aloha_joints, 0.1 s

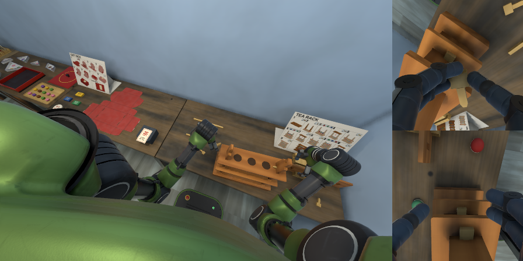R joints 31 4 121 19 -93 141, 455 -425 1040, -5 -14 -99, -98 -20 8, 66, tips 0 -42 145, 12 40 146, -12 41 146. L joints -26 -3 124 -14 -95 -123, 423 29 1016, -8 -35 -93, 85 46 -25, 11, tips 0 20 145, 12 -3 145, -12 -15 147. Torso joints 730. Base. Camera 97 21 1720, 48 17 -86, 33 -94 0
[-0.453, -0.046, 2.164, -0.240, -1.662, -2.143, 0.09, 0.000, 0.020, 0.145, 0.012, -0.003, 0.145, -0.012, -0.015, 0.147, 0.537, 0.071, 2.114, 0.331, -1.630, 2.467, 0.52, 0.000, -0.042, 0.145, 0.012, 0.040, 0.146, -0.012, 0.041, 0.146, 0.730, 0.000, 0.000, 0.000]

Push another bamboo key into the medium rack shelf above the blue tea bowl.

[-0.533, -0.047, 2.184, -0.236, -1.593, -2.419, 0.00, 0.000, 0.015, 0.143, 0.012, -0.002, 0.144, -0.012, -0.005, 0.143, 0.537, 0.071, 2.114, 0.331, -1.630, 2.467, 0.52, 0.000, -0.042, 0.145, 0.012, 0.041, 0.146, -0.012, 0.042, 0.146, 0.730, 0.000, 0.000, 0.000]
